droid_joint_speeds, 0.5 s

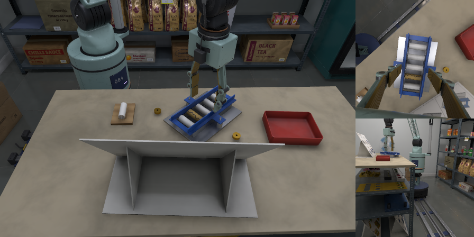R joints 12 29 107 0 44 -89, 728 -142 945, 0 0 -100, 98 -22 0, 98. Torso joints 18. Base. Camera 997 -743 1495, -38 59 -71, 84 55 1

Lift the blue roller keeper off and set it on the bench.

[0.00, 0.05, 0.04, 0.00, -0.09, 0.00, 0.44, 0.000, 0.000, 0.000, 0.000]
